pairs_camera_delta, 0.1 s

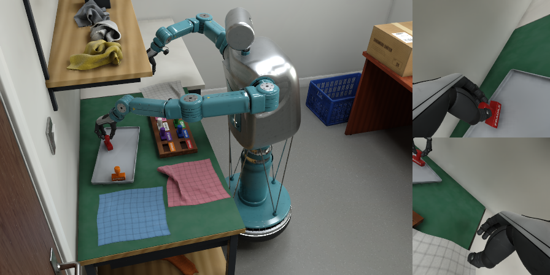R -314 -343 2024, -1 79 61, -99 9 -13, 44, tips 15 17 125, 22 76 125, 4 77 125. L -442 -7 1703, -7 79 61, 98 17 -11, 13, tips 16 -31 124, 21 -58 125, 4 -61 125. Base. Camera 1901, 1 -79 -61

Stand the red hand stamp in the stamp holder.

R: thumb thumb_x=+0 thumb_y=+0 thumb_z=+0 index index_x=+0 index_y=+0 index_z=+0 middle middle_x=+0 middle_y=+0 middle_z=+0 | L: position x=+0 y=+0 z=+0 grip=-13 thumb thumb_x=+1 thumb_y=-14 thumb_z=-4 index index_x=-1 index_y=+9 index_z=-3 middle middle_x=+0 middle_y=+6 middle_z=-2
